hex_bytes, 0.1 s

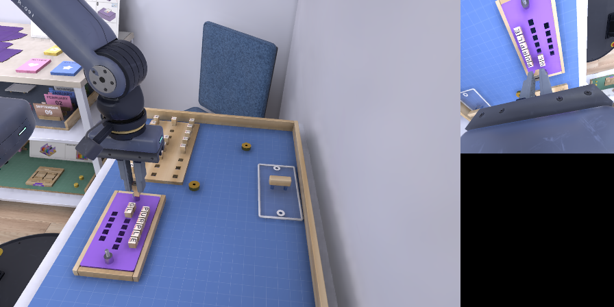R -155 417 451, 0 100 0, -100 0 8, 12. Base. Camera 518, 3 60 80, 100 -5 0

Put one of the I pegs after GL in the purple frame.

86482D84F800800800FFF800800800
